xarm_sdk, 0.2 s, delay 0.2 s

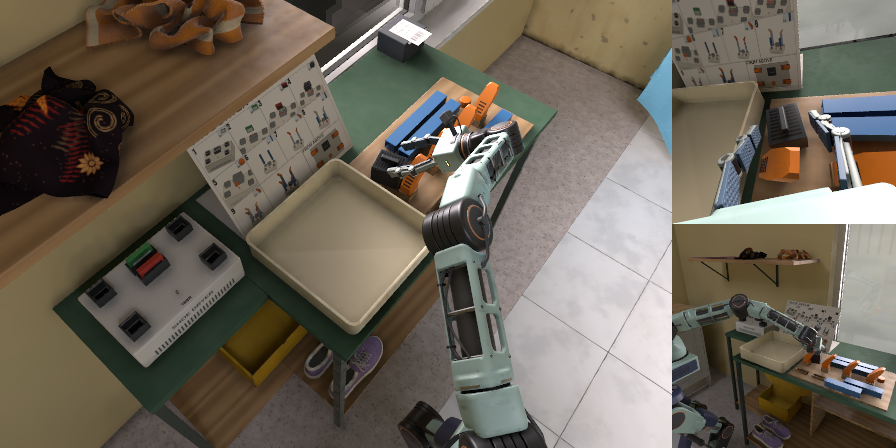R 569 -512 97, 76 21 -62, 26 -96 0, 85. Base. Camera 148 240 1095, 35 -41 -84, -76 -65 0
arm.set_servo_cartesian([568.6, -512.0, 97.2, 179.9, -51.7, 15.4])
arm.set_gripper_position(522)
base.move(0.0, 0.0, 0.0)

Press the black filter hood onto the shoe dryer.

arm.set_servo_cartesian([585.8, -506.4, 66.2, 179.6, -51.3, 15.7])
base.move(0.1, 0.0, 0.0)
